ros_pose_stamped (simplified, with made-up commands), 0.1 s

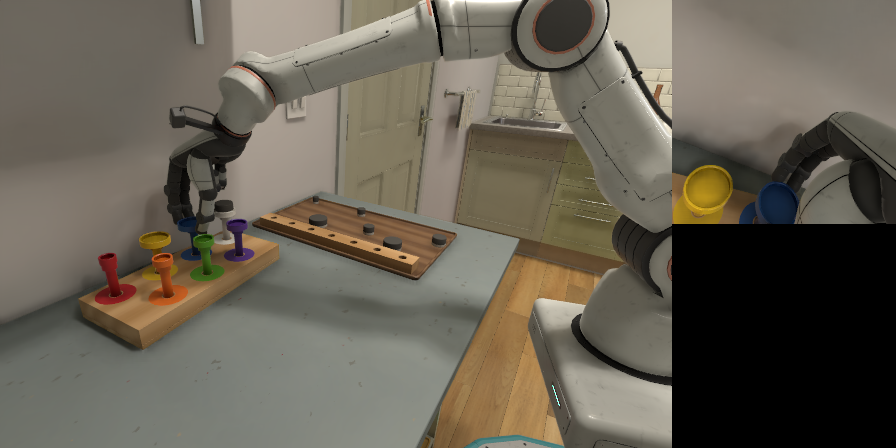R 843 21 966, 10 11 -99, 88 -46 3, 47, tips 22 33 176, 34 101 178, 9 102 178, -14 60 79, -31 59 72. Base. Camera 405 593 1248, 24 -89 -39, -96 -27 3
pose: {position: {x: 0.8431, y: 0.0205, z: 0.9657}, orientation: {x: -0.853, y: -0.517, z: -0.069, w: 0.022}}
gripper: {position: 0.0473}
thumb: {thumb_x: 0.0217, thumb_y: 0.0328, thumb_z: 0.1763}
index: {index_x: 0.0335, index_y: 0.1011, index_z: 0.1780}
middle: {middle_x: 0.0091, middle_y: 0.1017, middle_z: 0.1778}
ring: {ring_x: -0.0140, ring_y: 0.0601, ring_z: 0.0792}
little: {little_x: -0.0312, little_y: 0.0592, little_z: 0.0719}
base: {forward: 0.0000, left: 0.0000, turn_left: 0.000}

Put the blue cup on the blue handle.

pose: {position: {x: 0.8435, y: 0.0202, z: 0.9655}, orientation: {x: -0.853, y: -0.516, z: -0.069, w: 0.021}}
gripper: {position: 0.0488}
thumb: {thumb_x: 0.0217, thumb_y: 0.0315, thumb_z: 0.1763}
index: {index_x: 0.0338, index_y: 0.1026, index_z: 0.1780}
middle: {middle_x: 0.0091, middle_y: 0.1032, middle_z: 0.1776}
ring: {ring_x: -0.0139, ring_y: 0.0594, ring_z: 0.0792}
little: {little_x: -0.0307, little_y: 0.0591, little_z: 0.0717}
base: {forward: -0.0001, left: 0.0000, turn_left: 0.000}
